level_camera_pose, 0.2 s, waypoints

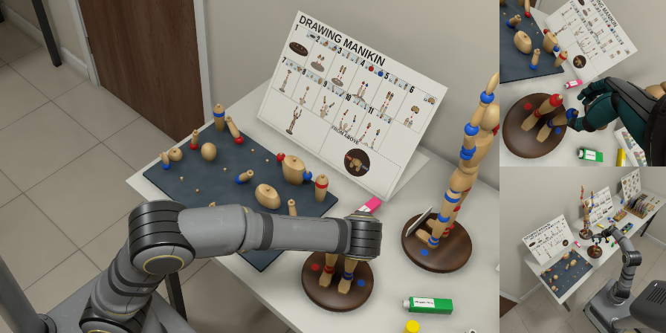R 196 939 614, 0 100 3, 38 -3 92, 37, tips 13 14 104, 20 64 105, 5 64 105. Base. Camera 1885, -1 76 65, 100 1 0
R549735404500600503538497592037t500500500i500500500m500500500 B500500500

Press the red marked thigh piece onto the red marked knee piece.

R547730412500600503538498592040t500499500i500501500m500502500
